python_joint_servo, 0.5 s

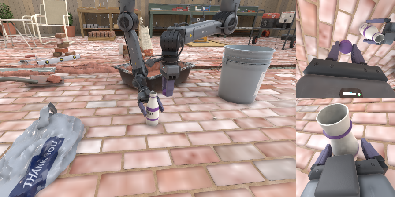R joints -5 10 -83 29 45 27 46, 199 -82 84, 67 56 -49, 64 -77 0, 94. L joints -4 -1 -49 87 41 -84 124, 292 -8 247, 0 0 -100, -90 -44 0, 39. Torso joints 15. Base. Camera 944 49 522, -88 -19 -43, -22 98 1
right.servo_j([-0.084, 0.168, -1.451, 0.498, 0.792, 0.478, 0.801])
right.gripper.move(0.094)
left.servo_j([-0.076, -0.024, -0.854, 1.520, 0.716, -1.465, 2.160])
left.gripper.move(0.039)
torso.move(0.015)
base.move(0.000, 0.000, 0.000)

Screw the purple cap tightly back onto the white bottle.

right.servo_j([-0.083, 0.121, -1.408, 0.418, 0.768, 0.527, 0.794])
left.servo_j([-0.076, -0.023, -0.852, 1.522, 0.715, -1.465, 2.159])
left.gripper.move(0.029)
